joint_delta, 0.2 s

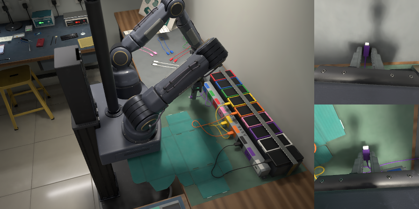R joints -18 61 22 97 -51 49 -95, 409 56 62, 0 0 -100, 19 98 0, 15. L joints -9 54 -24 94 -2 32 79, 498 240 15, 0 0 -100, 99 -14 0, 22. Torso joints 553. Base. Camera -52 -841 998, 19 68 -71, 96 -29 -2

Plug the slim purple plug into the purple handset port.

R500500500500500500500485 L503503501500501497500500 B500500500
